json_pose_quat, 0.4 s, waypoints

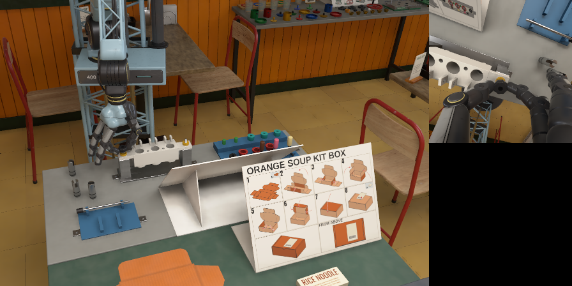R 532 82 928, 0 1 -100, 51 -86 -1, 22, tips 0 -24 176, 30 101 174, 0 22 178, -30 98 175. Base. Camera 1815 248 1786, -83 10 -55, 9 99 3
{"arm": {"position": [0.532, 0.082, 0.928], "rotation": [0.004, -0.965, -0.264, -0.002], "gripper": 0.022, "thumb": [0.000, -0.024, 0.176], "index": [0.030, 0.101, 0.174], "middle": [0.000, 0.022, 0.178], "ring": [-0.030, 0.098, 0.175]}, "base": [0.000, 0.000, 0.000]}

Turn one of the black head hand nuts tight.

{"arm": {"position": [0.533, 0.082, 0.929], "rotation": [0.004, -0.989, 0.148, 0.001], "gripper": 0.007, "thumb": [0.000, -0.009, 0.170], "index": [0.030, 0.095, 0.176], "middle": [0.000, -0.001, 0.169], "ring": [-0.030, 0.094, 0.176]}}
